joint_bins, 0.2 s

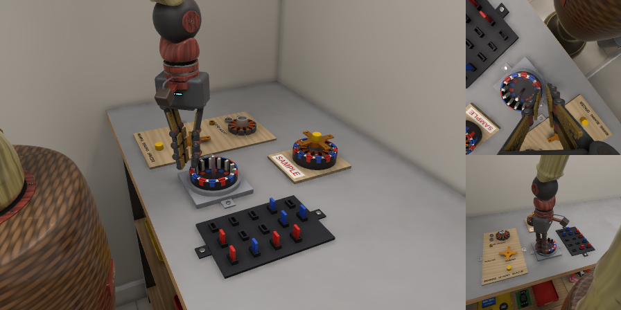R joints -34 3 38 118 0 22 -33, 349 211 59, 0 0 -100, -92 39 0, 14. Torso joints 261. Camera 335 -479 471, 13 85 -51, 99 -16 -1

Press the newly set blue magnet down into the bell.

128 128 128 128 128 128 128 27 128
